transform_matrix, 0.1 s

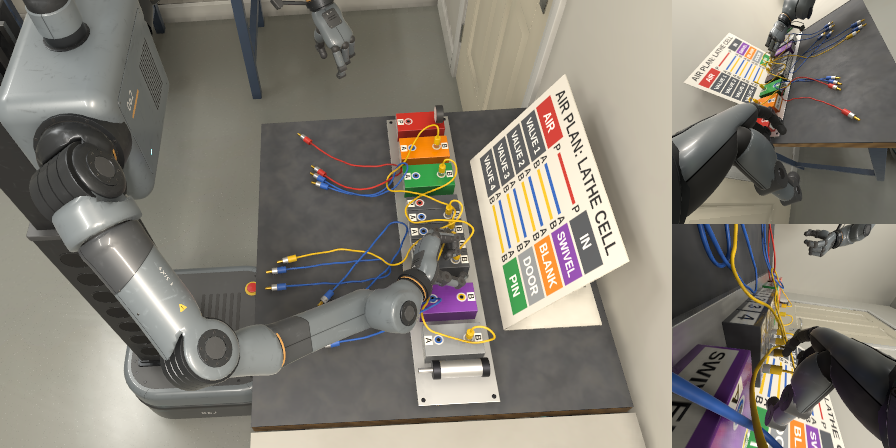R 667 -154 81, 86 22 -46, -11 96 25, 43, tips 18 6 116, 28 88 116, 6 44 75, -13 40 67. L 439 354 125, 1 1 -100, -57 82 1, 39, tips 17 -8 116, 27 -84 117, 6 -44 75, -13 -40 66. Base. Camera 451 -737 1137, -2 54 -84, 100 -4 -5
right matrix: -0.502 -0.113 0.858 0.667 0.160 0.962 0.220 -0.154 -0.850 0.247 -0.465 0.081; gripper: 0.043; thumb: 0.018 0.006 0.116; index: 0.028 0.088 0.116; middle: 0.006 0.044 0.075; ring: -0.013 0.040 0.067
left matrix: -0.823 -0.567 0.007 0.439 -0.567 0.824 0.012 0.354 -0.012 0.006 -1.000 0.125; gripper: 0.039; thumb: 0.017 -0.008 0.116; index: 0.027 -0.084 0.117; middle: 0.006 -0.044 0.075; ring: -0.013 -0.040 0.066
base: 0.000 0.000 0.000

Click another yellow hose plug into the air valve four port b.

right matrix: -0.603 -0.083 0.793 0.652 0.138 0.969 0.206 -0.151 -0.785 0.234 -0.573 0.111; gripper: 0.047; thumb: 0.017 0.008 0.116; index: 0.029 0.100 0.116
left matrix: -0.824 -0.567 0.007 0.440 -0.567 0.824 0.011 0.354 -0.012 0.005 -1.000 0.124; gripper: 0.040; index: 0.027 -0.085 0.117
base: 0.000 0.000 0.003
